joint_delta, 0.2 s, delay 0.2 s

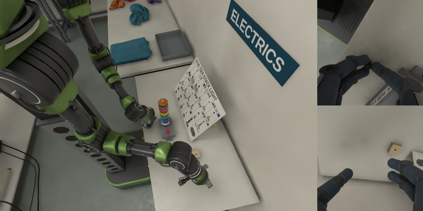R joints 26 -12 113 -14 -62 -128, 444 -384 171, 30 17 -94, -36 93 5, 56, tips 0 -37 145, 12 37 147, -12 36 147. L joints -67 -11 90 -38 -86 -78, 250 -23 29, -3 -2 -100, 87 49 -4, 3, tips 0 11 145, 12 -10 146, -12 -8 146. Torso joints 740. Base. Camera 301 -519 947, 3 56 -83, 98 -18 -9

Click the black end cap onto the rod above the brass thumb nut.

R500500500500500500501t500501500i500500500m500500500 L511459705504415349497t500494498i500505498m500503499 B500500500
